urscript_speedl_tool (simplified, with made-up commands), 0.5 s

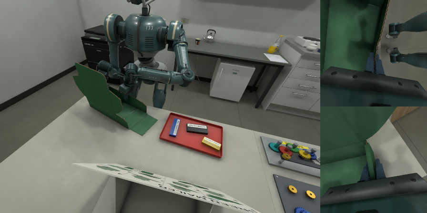R -366 554 721, -30 83 -47, -84 1 55, 13. L -175 539 731, -23 96 17, 55 -2 84, 3. Base. Camera 1387, 4 63 77, 100 -6 0

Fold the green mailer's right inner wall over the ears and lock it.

right: speedl(in_tool([-0.018, 0.003, 0.028, 0.01, 0.00, 0.00]), a=5)
right: rq_move(231)
left: speedl(in_tool([0.000, 0.000, 0.000, 0.00, 0.00, 0.00]), a=5)
left: rq_move(255)
set_base([0.000, 0.000, 0.000])
